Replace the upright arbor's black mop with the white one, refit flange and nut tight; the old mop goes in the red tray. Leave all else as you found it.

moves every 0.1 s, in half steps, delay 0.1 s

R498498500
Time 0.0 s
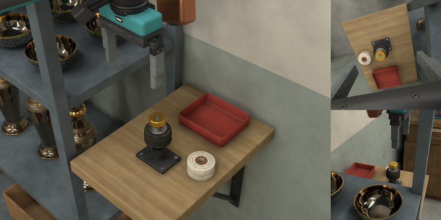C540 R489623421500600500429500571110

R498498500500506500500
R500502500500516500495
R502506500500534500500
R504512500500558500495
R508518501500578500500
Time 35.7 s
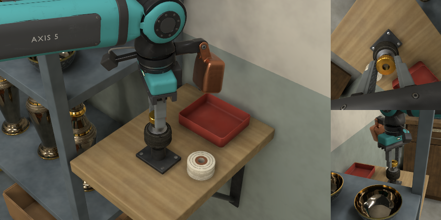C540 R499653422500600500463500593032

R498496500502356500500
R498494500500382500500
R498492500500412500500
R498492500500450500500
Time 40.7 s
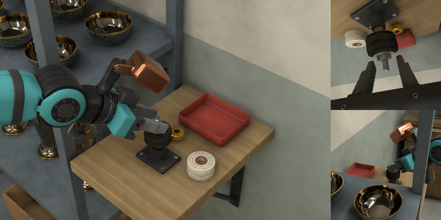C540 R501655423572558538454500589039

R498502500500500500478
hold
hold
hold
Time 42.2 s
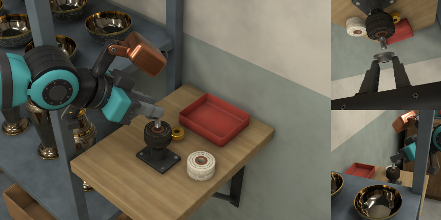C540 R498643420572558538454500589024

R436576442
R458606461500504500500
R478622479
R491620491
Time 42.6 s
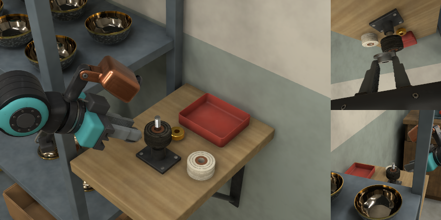C540 R488652411573558536456500590024

R496612498
R498588498
R498562498
R498536498
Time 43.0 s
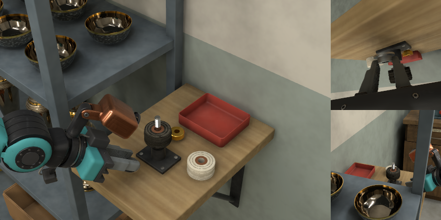C540 R487671410573558535457500590024

R498522498
hold
hold
hold
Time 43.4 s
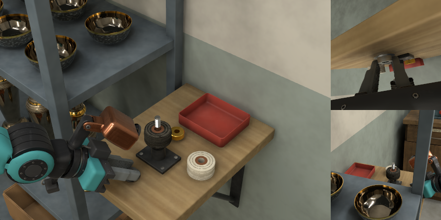C540 R487676410573558535457500590024

R498498500500500500515
hold
hold
hold
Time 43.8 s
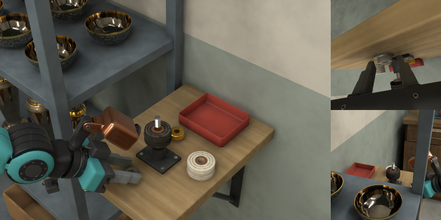C540 R487677410573558535457500590039

hold
R498488500
R500476500500500500517
R505454507
R514434518500498500521
R530420536500496500500
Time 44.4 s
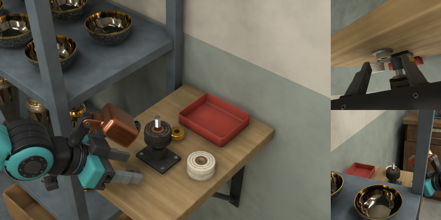C540 R487674410573558535457500590056

R542418551500494500497
R554438557
R556460551500496502494
R550484538
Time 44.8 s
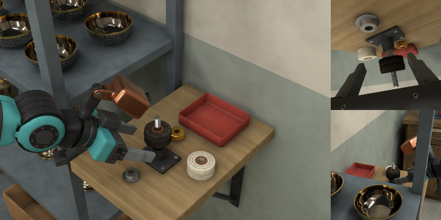C540 R493662417572558537454500589077

R539496525500498500500
R524500515
R513500508
R506500503
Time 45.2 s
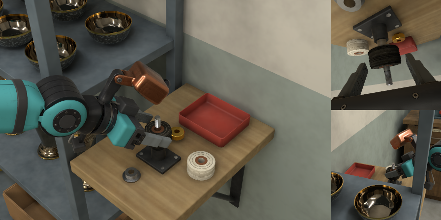C540 R500660423571559538453500589071

hold
R500498500
R500498500500500500480
hold
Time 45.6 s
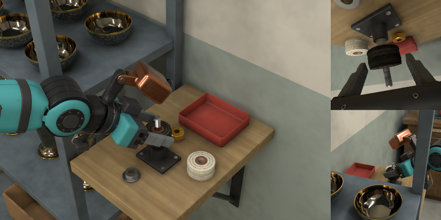C540 R501661423572559538453500588071

hold
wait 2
R498496498500500500492
hold
hold
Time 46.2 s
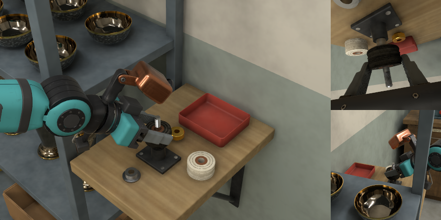C540 R501661423571559538453500588057

hold
R498486500
R498474500
R496454500
R496442498
